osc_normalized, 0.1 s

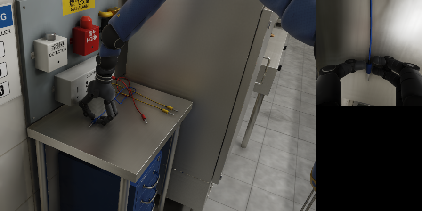R 293 -938 5, 11 -4 -99, -54 84 -9, 14, tips 0 -19 158, 15 18 160, -15 18 160. Base. Camera 818 -37 701, -60 -63 -50, -77 62 13

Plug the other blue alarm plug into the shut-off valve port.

[0.000, 0.000, 0.000, 0.000, 0.000, 0.000, 0.93, 0.000, 0.000, 0.000, 0.000, -0.009, 0.001, 0.000, 0.000, 0.000, 0.000, 0.000, 0.000]
